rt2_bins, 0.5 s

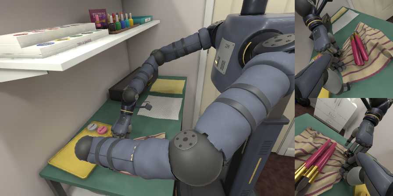R 530 103 480, 0 2 -100, 38 92 2, 0, tips 15 48 121, 22 57 126, 4 50 124, -13 49 122, -27 50 109. L 552 212 483, 0 0 -100, 11 99 0, 40, tips 15 -20 125, 20 -75 125, 4 -74 125, -13 -74 121, -27 -77 109. Base. Camera 368 624 1021, 8 -86 -50, -100 -6 -6

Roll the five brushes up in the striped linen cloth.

0 126 122 128 128 128 128 255 128 128 128 128 128 128 128 128 128 128 128 128 128 128 128 124 117 128 128 128 128 148 128 128 128 129 129 128 128 128 128 128 128 128 128 128 128 128 128 128
